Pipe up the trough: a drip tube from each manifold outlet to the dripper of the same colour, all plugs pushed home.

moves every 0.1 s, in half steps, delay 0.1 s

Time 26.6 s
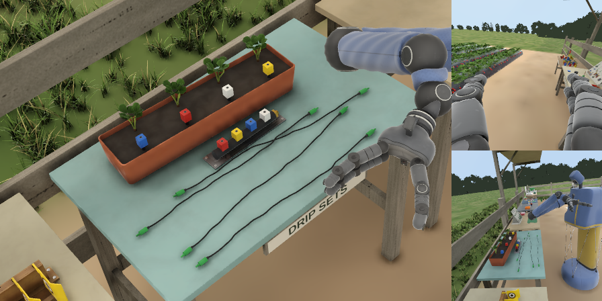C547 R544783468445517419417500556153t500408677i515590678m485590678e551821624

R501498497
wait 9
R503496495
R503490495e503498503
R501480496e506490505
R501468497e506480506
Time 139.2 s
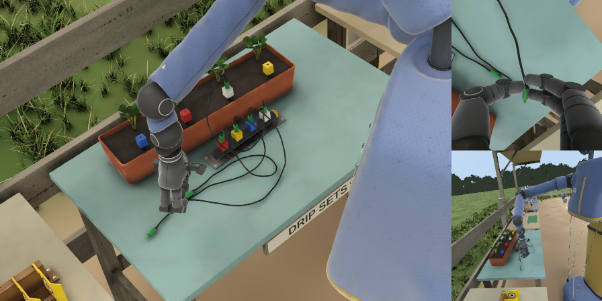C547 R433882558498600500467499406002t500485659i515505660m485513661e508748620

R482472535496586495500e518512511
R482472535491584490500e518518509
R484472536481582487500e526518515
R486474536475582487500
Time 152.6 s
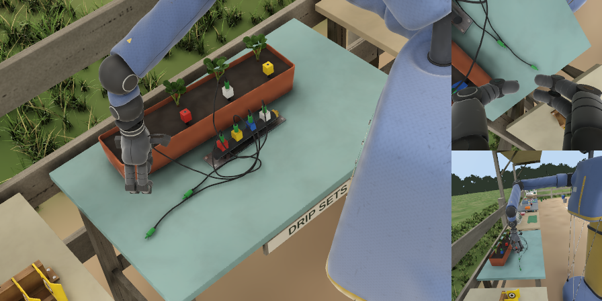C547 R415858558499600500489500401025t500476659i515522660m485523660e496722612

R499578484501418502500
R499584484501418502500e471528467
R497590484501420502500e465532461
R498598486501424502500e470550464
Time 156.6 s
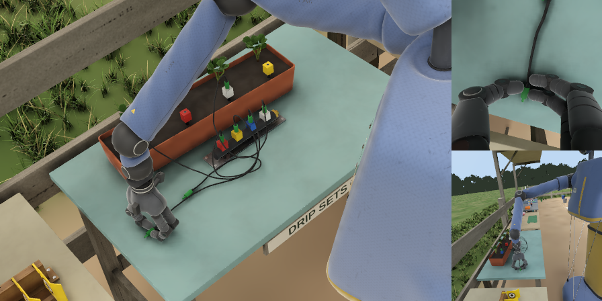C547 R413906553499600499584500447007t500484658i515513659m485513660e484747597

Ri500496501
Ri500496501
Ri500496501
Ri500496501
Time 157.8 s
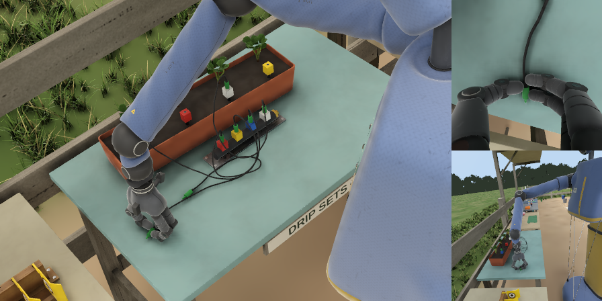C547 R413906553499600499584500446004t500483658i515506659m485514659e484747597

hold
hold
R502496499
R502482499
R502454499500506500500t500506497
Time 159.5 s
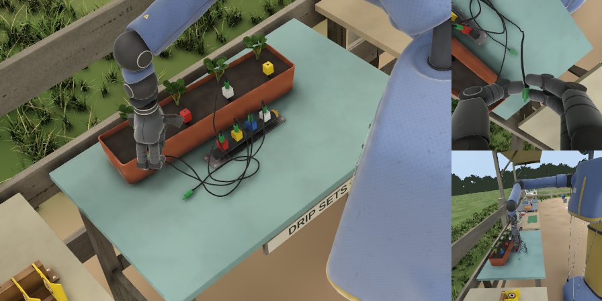C547 R425849569498600502474501403003t500484658i515506660m485513660e510721624

R556476570499584496500e563488541
R557490572493584492500e562480537
R554492571486582490500e566496536
R554498571479580488500e583524545
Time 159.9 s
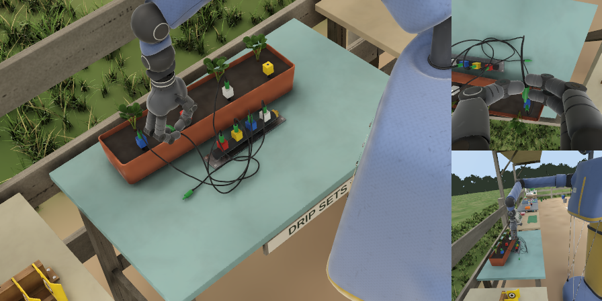C547 R437843584501600500423501436003t500484658i515506660m485513660e524717633

R555498575474582490500e601536548
R557498572470580493500
R556500570467578496500
R549496562469568501500e636560539
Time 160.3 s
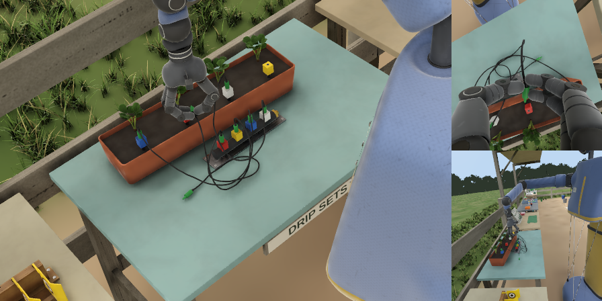C547 R448844599503598481401501490003t500484658i515506660m485513660e545723643

R547498556470562505500
R546498553471560509500
R547498554471562513500t500507497
R547498554472560517500t500508496i500493497
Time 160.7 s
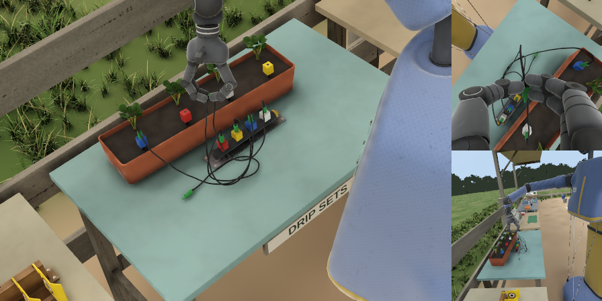C547 R458843612487592462407502537003t500484658i515506660m485513660e574734650

R549500554473560521500t500507496i500494497
R548500552474560525500t500508496
R550500551476560529500i500493496m500493497
R552500553477562533500e668514468
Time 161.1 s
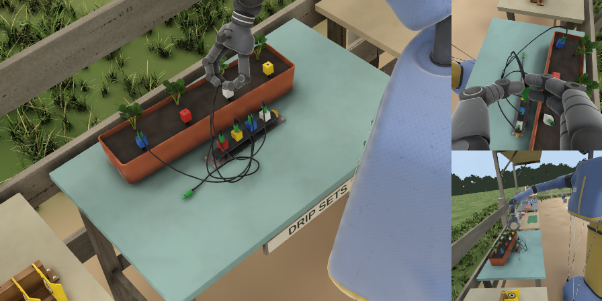C547 R467844623458580458431502572003t500484659i515506660m485513660e608742650

R553500555482564537500e656506461
R552500553486564540500e638500458
R552500553490562541500
R552502553492560542500
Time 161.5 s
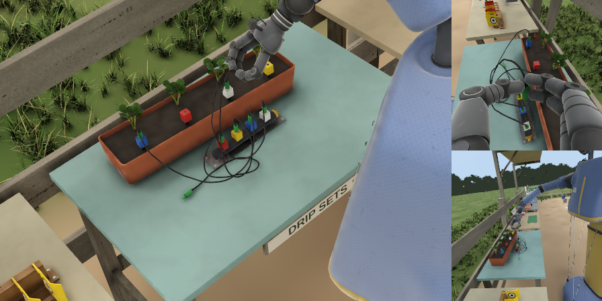C547 R477844636426562474469502595003t500484659i515505660m485513661e640743642

R553502555498558540500
R552504553502558539500
R551506555506558540500
R554510558508556539500
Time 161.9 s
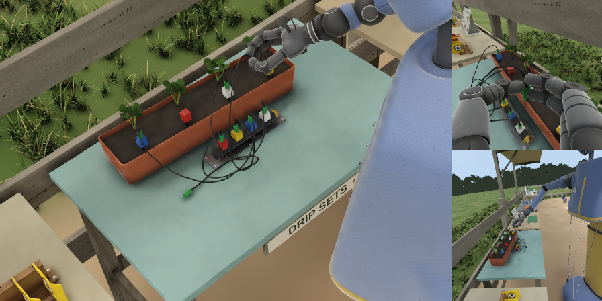C547 R487844649408539508509502600003t500484659i515505660m485513661e654744636

R553518563512556538500
R550534564515558535500
R536552560516552531500e425620501
R509560548513538521500
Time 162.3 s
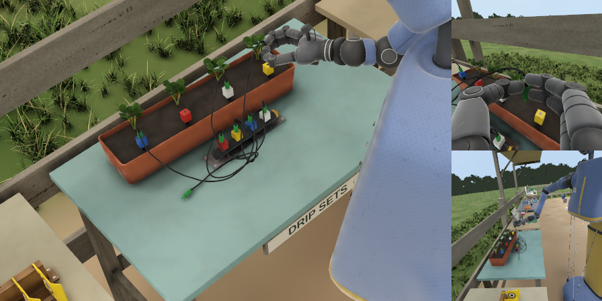C547 R498847664412514545546503589003t500484659i515505660m485513661e650757636

R485556532510526512500
R478542517
R485522507
R494508500i500494497
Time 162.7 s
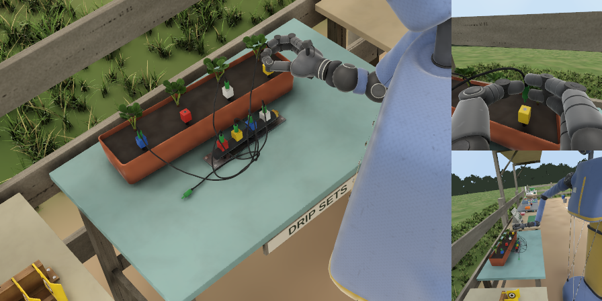C547 R498858673421503561561503579003t500484659i515505660m485513661e638775635

Rt500506497i500495497m500494497
R498498494500502500500
hold
hold
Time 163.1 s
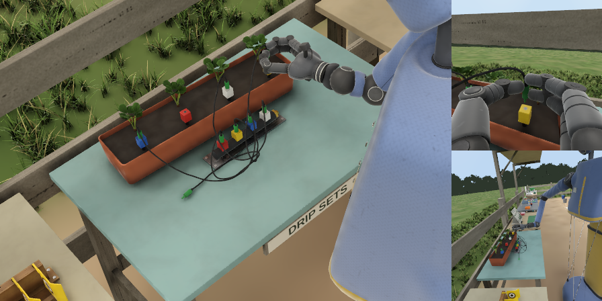C547 R497859673422502562562502578003t500484659i515506660m485513661e636776635

hold
hold
hold
R501496497501500502500t500508495i500493496m500493496
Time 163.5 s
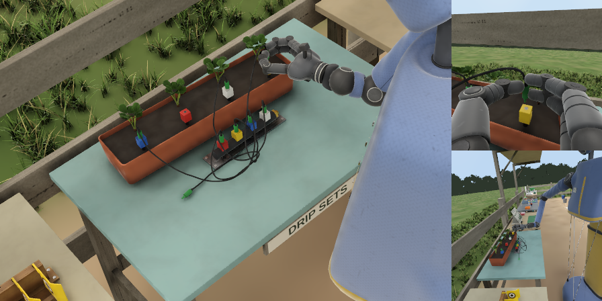C547 R497859673422502562562502578003t500484659i515506660m485513661e636777635

R503500497503500501500t500513492i500489494m500489494
R503506497505500503500t500517489i500486491m500485492
R505508496505500503500
R505508494505500503500t500514492i500488493m500488494
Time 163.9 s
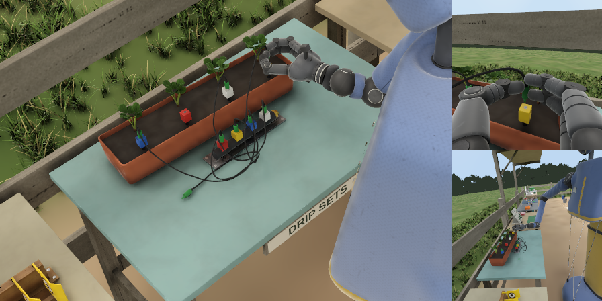C547 R497860673422501562562502578001t500485658i515505660m485512660e635778634

R505506494505500503500t500512493i500490494m500489494
R503508495505500503500t500510495i500492496m500491496
R501506497t500507496i500494496m500493496
R499502498t500505498i500495498m500495498
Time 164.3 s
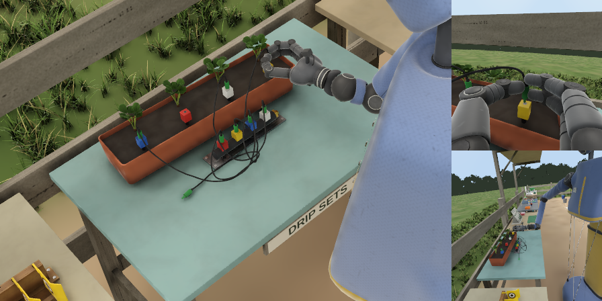C547 R498862673422497562562500578001t500485659i515505661m485512661e634781633

R498500501t500504498i500496498m500496498
R498500501
R496500499
R496500499
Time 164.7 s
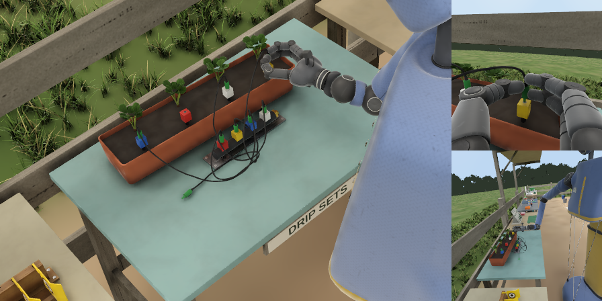C547 R498863673422497562562500578002t500484659i515505661m485512661e633782633

R497500499
R497500499
R497500499
hold
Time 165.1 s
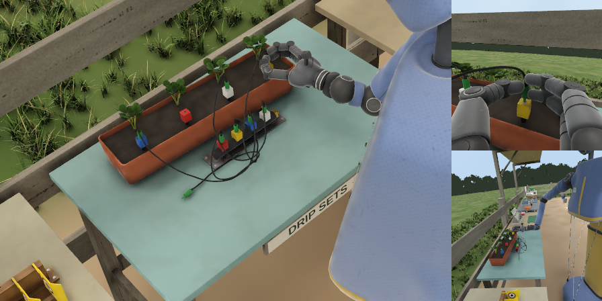C547 R497864674422497562562500578002t500485659i515505661m485512661e633783633

R499500498
R499502498t500505497m500496498
Rt500506497i500495497m500495498
R501502497
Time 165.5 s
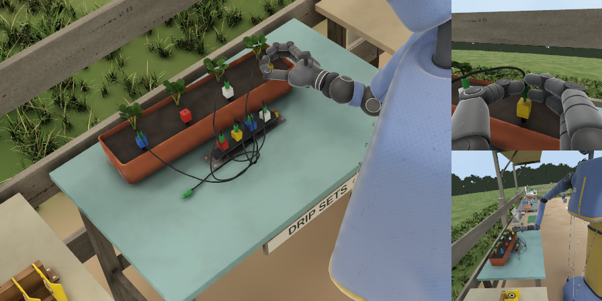C547 R497865674422497562562500578002t500485659i515505661m485512660e632784633

R501496497
Rt500507496i500494496m500494497
hold
Rt500508496i500493496m500493497
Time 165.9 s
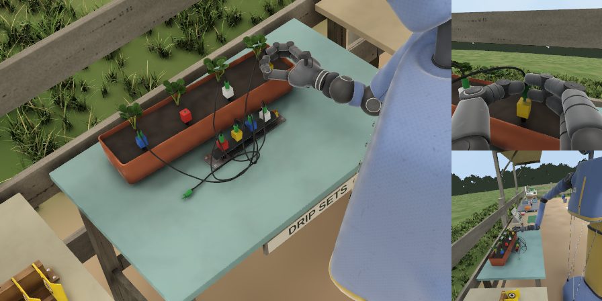C547 R497865674422497562562500578001t500485659i515505661m485512660e633783633

hold
hold
R499498496t500509495i500492495m500492496
R501500496
R502500493t500510494i500491494m500491496
